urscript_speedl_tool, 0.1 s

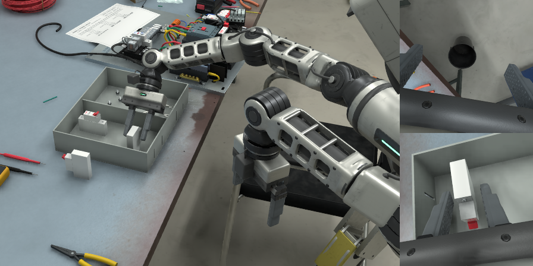R -137 1016 1251, -23 67 -71, -95 0 30, 38. L 133 789 792, 0 100 0, 48 0 -87, 110. Camera 1825, 2 63 78, 100 -4 0

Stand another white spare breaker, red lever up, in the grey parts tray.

speedl(in_tool([0.000, 0.002, -0.004, -0.02, 0.08, -0.02]), a=5) # right
rq_move(245) # right
speedl(in_tool([0.000, 0.000, 0.000, 0.00, 0.00, 0.00]), a=5) # left
rq_move(0) # left
